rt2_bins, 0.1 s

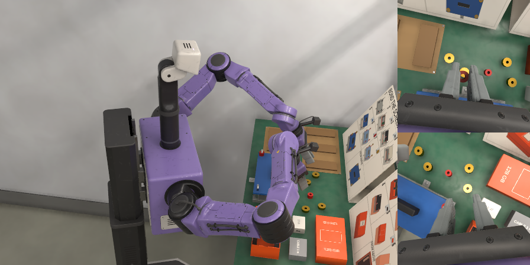R 476 -94 147, 41 12 -91, 28 -96 0, 34. L 569 57 118, 49 -18 -85, -33 -94 0, 18. Base. Camera -98 -1337 1325, 14 79 -59, 98 -18 0

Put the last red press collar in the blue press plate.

0 141 139 123 128 129 126 164 119 143 128 128 128 134 255 128 128 128
